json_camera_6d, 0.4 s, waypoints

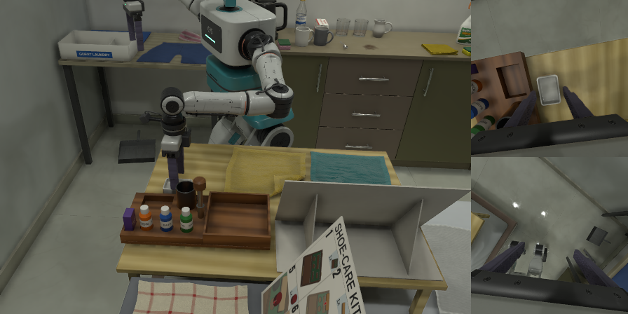R -402 -465 1649, -2 83 56, -42 -52 75, 128. L -177 62 1238, -2 82 57, 9 -56 82, 70. Base. Camera 809, 2 -83 -56
{"right": {"position": [-0.402, -0.465, 1.649], "rotation": [-0.907, 0.224, -0.355, -0.420, -0.516, 0.747], "gripper": 0.128}, "left": {"position": [-0.177, 0.062, 1.238], "rotation": [-0.996, -0.068, 0.059, 0.087, -0.563, 0.822], "gripper": 0.070}, "base": [0.000, 0.000, 0.000]}

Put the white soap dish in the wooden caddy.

{"right": {"position": [-0.402, -0.466, 1.650], "rotation": [-0.907, 0.225, -0.355, -0.420, -0.516, 0.747], "gripper": 0.128}, "left": {"position": [-0.179, 0.081, 1.251], "rotation": [-0.997, -0.064, 0.042, 0.071, -0.564, 0.823], "gripper": 0.070}, "base": [-0.001, 0.000, 0.000]}
